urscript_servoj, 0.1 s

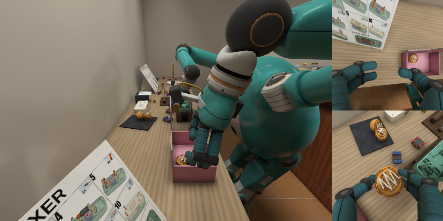R joints 128 39 -90 116 -93 98 48, 438 -61 153, 36 -35 -86, -61 -79 7, 45, tips 0 -32 146, 12 30 147, -12 29 147. L joints 76 127 -50 104 -53 75 -87, 407 480 274, 29 -17 -94, -6 -99 16, 40, tips 0 29 129, 12 -28 130, -12 -28 130. Torso joints 419. Base. Camera 446 743 479, 5 -91 -40, -100 -4 -3
servoj([2.2318, 0.6786, -1.5726, 2.0213, -1.6223, 1.7139, 0.8426]) # right
rq_move(164) # right
set_thumb([0.000, -0.032, 0.146]) # right
set_index([0.012, 0.030, 0.147]) # right
set_middle([-0.012, 0.029, 0.147]) # right
servoj([1.3267, 2.2234, -0.8685, 1.8141, -0.9214, 1.3082, -1.5236]) # left
rq_move(175) # left
set_thumb([0.000, 0.029, 0.129]) # left
set_index([0.012, -0.028, 0.130]) # left
set_middle([-0.012, -0.028, 0.130]) # left
set_torso([0.419])
set_base([0.000, 0.000, 0.0000])

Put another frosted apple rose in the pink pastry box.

servoj([2.2604, 0.5714, -1.5323, 2.1036, -1.6158, 1.7059, 0.8686]) # right
rq_move(170) # right
set_thumb([0.000, -0.030, 0.145]) # right
set_index([0.012, 0.029, 0.147]) # right
set_middle([-0.012, 0.028, 0.147]) # right
servoj([1.3244, 2.2211, -0.8702, 1.8147, -0.9237, 1.3061, -1.5230]) # left
set_middle([-0.012, -0.027, 0.130]) # left
set_base([0.000, 0.000, -0.0001])
